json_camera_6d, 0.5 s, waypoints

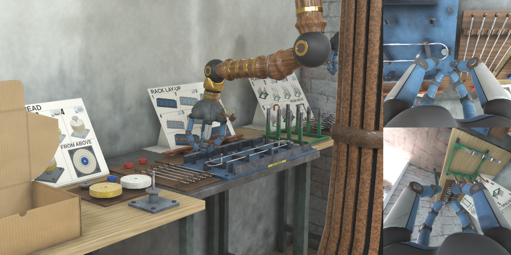R 642 -246 2462, -6 87 49, -29 -49 82, 44, tips 0 -32 179, 31 0 178, 0 31 178, -31 0 178. L 42 71 2055, -15 95 26, 4 27 -96, 26, tips 0 23 179, 22 0 179, 0 -23 178, -22 0 179. Base. Camera 1353, 0 -98 -19
{"right": {"position": [0.642, -0.246, 2.462], "rotation": [-0.954, 0.092, -0.284, -0.292, -0.486, 0.824], "gripper": 0.044, "thumb": [0.000, -0.032, 0.179], "index": [0.031, 0.000, 0.178], "middle": [0.000, 0.031, 0.178], "ring": [-0.031, 0.000, 0.178]}, "left": {"position": [0.042, 0.071, 2.055], "rotation": [0.988, 0.137, 0.075, 0.035, 0.273, -0.961], "gripper": 0.026, "thumb": [0.000, 0.023, 0.179], "index": [0.022, 0.000, 0.179], "middle": [0.000, -0.023, 0.178], "ring": [-0.022, 0.000, 0.179]}, "base": [0.000, 0.000, 0.000]}

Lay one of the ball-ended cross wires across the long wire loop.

{"right": {"position": [0.642, -0.246, 2.462], "rotation": [-0.954, 0.092, -0.284, -0.292, -0.486, 0.824], "gripper": 0.044, "thumb": [0.000, -0.033, 0.178], "index": [0.032, 0.000, 0.179], "middle": [0.000, 0.032, 0.179], "ring": [-0.031, 0.000, 0.179]}, "left": {"position": [0.000, 0.105, 2.014], "rotation": [0.995, 0.087, 0.058, 0.050, 0.093, -0.994], "gripper": 0.026, "thumb": [0.000, 0.023, 0.179], "index": [0.023, -0.001, 0.179], "middle": [0.000, -0.023, 0.178], "ring": [-0.022, 0.000, 0.179]}, "base": [0.000, 0.000, 0.000]}
